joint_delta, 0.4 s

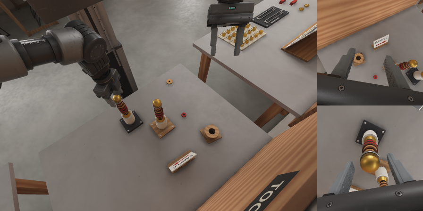R joints 83 12 -116 120 -69 -20 157, 359 -110 247, 0 0 -100, -63 78 0, 62. L joints 101 53 -116 117 -29 -15 -77, 580 221 435, 53 -47 -71, -67 -74 0, 55. Torso joints 933. Base. Camera 788 -123 756, -48 22 -85, 57 81 -11

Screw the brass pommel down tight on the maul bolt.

R509503505510495508509500 B500500500
